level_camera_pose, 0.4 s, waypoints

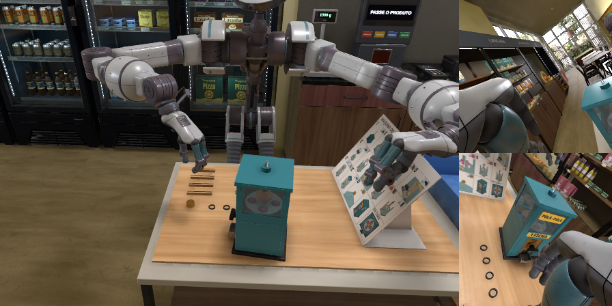R -114 566 919, 0 100 0, 67 0 -74, 44, tips 21 26 153, 33 90 154, 9 91 155. L 341 432 628, -53 83 -17, 79 56 26, 2, tips 22 -42 154, 24 -75 155, 9 -54 93. Base. Camera 764, 1 50 87, 100 -1 0
R471642480500600500567500426044t500500500i500500500m500500500 L585608407447583483579556526002t500500500i500500500m500500500 B500500500

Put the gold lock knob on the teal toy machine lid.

R466675485500600500562500422044 L585608407447583483579556526003
